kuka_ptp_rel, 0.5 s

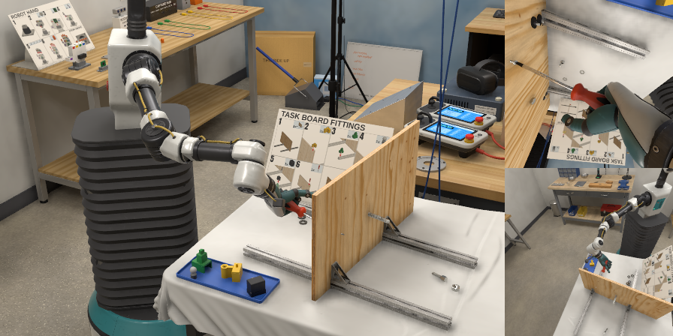R joints 24 73 56 112 -81 122, 470 -625 926, 86 50 -10, -19 14 -97, 0, tips 53 18 120, 18 27 93, 6 34 68, -9 35 62, -22 37 53. Torso joints 275. Base. Camera 180 -2319 1853, 8 90 -44, 99 -11 -3

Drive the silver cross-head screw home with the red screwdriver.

PTP_REL {A1 -4.91, A2 2.20, A3 0.54, A4 8.67, A5 4.59, A6 -3.48}
GRIP(0.5)
SET_little({little_x -1.3, little_y -0.8, little_z 2.1})
